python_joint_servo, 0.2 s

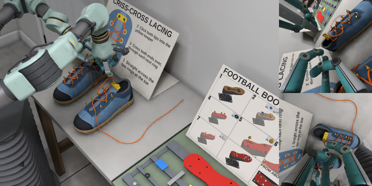R joints 118 -5 -105 61 -97 101 7, 559 83 185, 16 1 -99, -90 -42 -15, 15, tips 0 24 113, 10 6 147, -10 6 147. L joints 86 69 -82 130 -127 40 -101, 518 173 154, 65 -62 -44, -76 -45 -48, 21, tips 0 -28 101, 12 -7 147, -12 -7 147. Torso joints 204. Base. Camera 543 -878 1000, 9 71 -70, 99 -13 0
right.servo_j([2.055, -0.088, -1.841, 1.067, -1.691, 1.767, 0.115])
right.gripper.move(0.015)
right.move_thumb(0.000, 0.024, 0.113)
right.move_index(0.010, 0.006, 0.147)
right.move_middle(-0.010, 0.006, 0.147)
left.servo_j([1.503, 1.196, -1.439, 2.263, -2.217, 0.700, -1.766])
left.gripper.move(0.021)
left.move_thumb(0.000, -0.028, 0.101)
left.move_index(0.012, -0.007, 0.147)
left.move_middle(-0.012, -0.007, 0.147)
torso.move(0.204)
base.move(0.000, 0.000, 0.000)

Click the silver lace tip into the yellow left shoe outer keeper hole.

right.servo_j([2.056, -0.093, -1.852, 1.116, -1.699, 1.748, -0.029])
right.move_thumb(0.000, 0.024, 0.114)
right.move_middle(-0.011, 0.006, 0.147)
left.move_index(0.012, -0.007, 0.146)
left.move_middle(-0.012, -0.006, 0.146)
base.move(0.000, 0.000, -0.001)
